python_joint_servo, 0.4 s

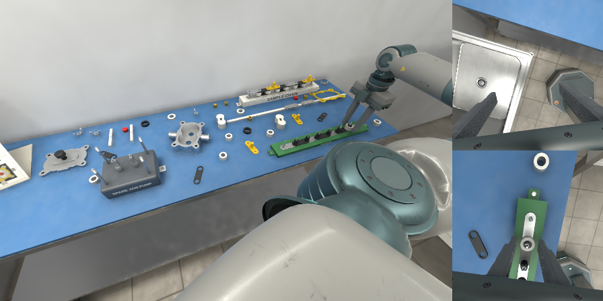R joints 96 122 -95 95 -93 90 -92, 155 -805 41, 0 0 -100, -90 43 0, 42. L joints -10 120 23 108 122 -91 27, 451 474 307, 0 0 -100, 0 -100 0, 128. Torso joints 690. Base. Head -44 49. Camera 107 -55 532, 46 -45 -76, -70 -72 0
right.servo_j([1.669, 2.132, -1.662, 1.651, -1.628, 1.569, -1.608])
right.gripper.move(0.042)
left.servo_j([-0.172, 2.093, 0.409, 1.888, 2.124, -1.590, 0.478])
left.gripper.move(0.128)
torso.move(0.690)
base.move(0.000, 0.000, 0.000)
head.move(-0.773, 0.863)

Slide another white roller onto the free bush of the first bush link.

right.servo_j([1.615, 2.115, -1.523, 1.549, -1.600, 1.657, -1.697])
left.servo_j([-0.169, 2.100, 0.413, 1.879, 2.132, -1.599, 0.474])
torso.move(0.685)
head.move(-0.770, 0.863)
